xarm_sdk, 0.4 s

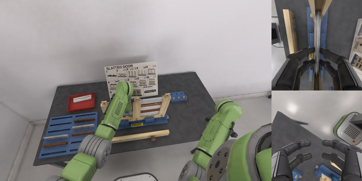R 300 -463 918, -5 -11 -99, -58 82 -6, 25, tips 18 -20 131, 18 20 131, -18 20 130, -18 -20 131. L 523 -15 879, 1 1 -100, 100 -1 1, 4, tips 18 10 146, 18 -10 146, -18 -10 146, -18 11 146. Base. Head -9 52. Camera 108 -13 1639, 61 -9 -78, -15 -99 0
right.set_servo_cartesian([300.1, -463.2, 918.2, -176.7, -6.0, -145.2])
right.set_gripper_position(166)
right.move_thumb(18.4, -20.3, 130.7)
right.move_index(18.4, 20.4, 130.6)
right.move_middle(-18.4, 20.0, 130.5)
right.move_ring(-18.4, -20.1, 130.5)
left.set_servo_cartesian([523.2, -14.9, 878.8, 179.6, -0.4, 89.5])
left.set_gripper_position(28)
left.move_thumb(18.4, 10.5, 145.8)
left.move_index(18.4, -9.7, 146.4)
left.move_middle(-18.4, -9.7, 146.1)
left.move_ring(-18.4, 10.5, 146.0)
base.move(0.0, 0.0, 0.0)
head.move(-8.6, 51.6)

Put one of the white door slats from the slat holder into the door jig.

right.set_servo_cartesian([300.0, -463.0, 918.2, -176.7, -6.1, -145.2])
right.move_thumb(18.4, -20.5, 130.2)
right.move_index(18.4, 20.3, 130.6)
right.move_middle(-18.4, 19.3, 130.5)
right.move_ring(-18.4, -20.3, 130.6)
left.set_servo_cartesian([523.7, -14.5, 841.2, 179.2, -0.2, 89.5])
left.set_gripper_position(0)
left.move_thumb(18.4, -2.3, 139.8)
left.move_index(18.4, 9.9, 136.6)
left.move_middle(-18.4, 8.8, 137.5)
left.move_ring(-18.4, -9.1, 136.8)
base.move(-0.1, -0.1, 0.0)
